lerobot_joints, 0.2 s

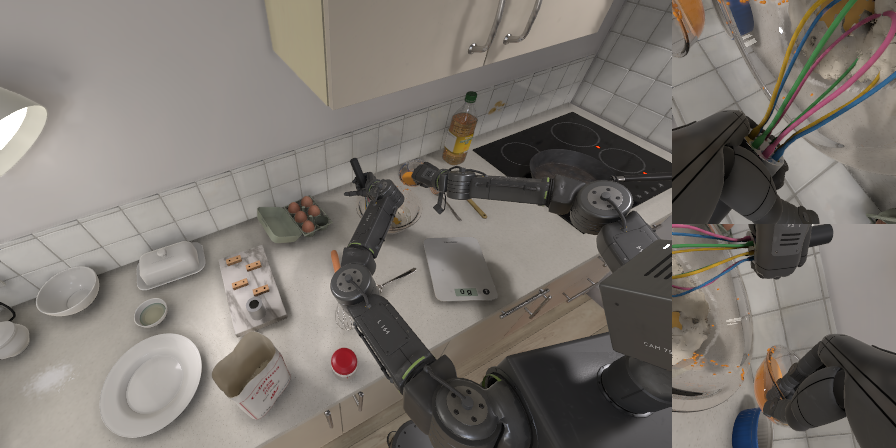R joints 102 10 -113 66 47 -38 39, 735 -1 126, 55 -24 -80, 69 66 28, 0, tips 15 31 105, 17 43 106, 4 40 103, -10 41 102, -22 46 92. L joints 76 23 -71 62 22 -56 -24, 773 209 110, 57 71 -42, -69 69 22, 9, tips 13 -2 105, 16 -25 71, 5 -23 66, -7 -20 64, -15 -29 83. Torso joints 679. Base. Camera 10 398 836, 65 -11 -75, -20 -98 -4
{"right_j1.pos": 101.8, "right_j2.pos": 10.1, "right_j3.pos": -113.2, "right_j4.pos": 66.3, "right_j5.pos": 47.0, "right_j6.pos": -37.7, "right_j7.pos": 39.3, "right_grip.pos": 0, "right_thumb_x.pos": 15.1, "right_thumb_y.pos": 31.1, "right_thumb_z.pos": 104.9, "right_index_x.pos": 17.4, "right_index_y.pos": 43.0, "right_index_z.pos": 105.8, "right_middle_x.pos": 3.7, "right_middle_y.pos": 40.1, "right_middle_z.pos": 103.2, "right_ring_x.pos": -10.2, "right_ring_y.pos": 41.2, "right_ring_z.pos": 101.6, "right_little_x.pos": -22.5, "right_little_y.pos": 45.6, "right_little_z.pos": 92.0, "left_j1.pos": 76.3, "left_j2.pos": 22.8, "left_j3.pos": -71.1, "left_j4.pos": 62.4, "left_j5.pos": 21.6, "left_j6.pos": -56.1, "left_j7.pos": -24.4, "left_grip.pos": 12, "left_thumb_x.pos": 13.0, "left_thumb_y.pos": -2.2, "left_thumb_z.pos": 104.9, "left_index_x.pos": 16.4, "left_index_y.pos": -25.3, "left_index_z.pos": 71.1, "left_middle_x.pos": 5.4, "left_middle_y.pos": -23.2, "left_middle_z.pos": 65.9, "left_ring_x.pos": -7.3, "left_ring_y.pos": -19.7, "left_ring_z.pos": 64.3, "left_little_x.pos": -15.1, "left_little_y.pos": -29.5, "left_little_z.pos": 83.4, "t1.pos": 679.0, "forward.pos": 0.0, "left.pos": 0.0, "turn_left.pos": 0.0}

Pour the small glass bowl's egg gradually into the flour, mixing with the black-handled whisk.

{"right_j1.pos": 101.8, "right_j2.pos": 10.2, "right_j3.pos": -113.2, "right_j4.pos": 66.5, "right_j5.pos": 46.6, "right_j6.pos": -37.8, "right_j7.pos": 39.7, "right_grip.pos": 0, "right_thumb_x.pos": 15.8, "right_thumb_y.pos": 54.6, "right_thumb_z.pos": 94.6, "right_index_x.pos": 16.1, "right_index_y.pos": 27.6, "right_index_z.pos": 99.7, "right_middle_x.pos": 3.3, "right_middle_y.pos": 38.5, "right_middle_z.pos": 102.0, "right_ring_x.pos": -9.9, "right_ring_y.pos": 40.0, "right_ring_z.pos": 100.6, "right_little_x.pos": -23.9, "right_little_y.pos": 44.3, "right_little_z.pos": 91.1, "left_j1.pos": 76.4, "left_j2.pos": 23.9, "left_j3.pos": -71.3, "left_j4.pos": 67.2, "left_j5.pos": 25.2, "left_j6.pos": -60.3, "left_j7.pos": -23.0, "left_grip.pos": 11, "left_thumb_x.pos": 12.5, "left_thumb_y.pos": -2.9, "left_thumb_z.pos": 105.0, "left_index_x.pos": 16.5, "left_index_y.pos": -24.9, "left_index_z.pos": 69.1, "left_middle_x.pos": 5.7, "left_middle_y.pos": -23.5, "left_middle_z.pos": 64.0, "left_ring_x.pos": -7.3, "left_ring_y.pos": -19.1, "left_ring_z.pos": 61.8, "left_little_x.pos": -14.1, "left_little_y.pos": -29.0, "left_little_z.pos": 82.8, "t1.pos": 680.1, "forward.pos": -0.1, "left.pos": 0.2, "turn_left.pos": 0.0}
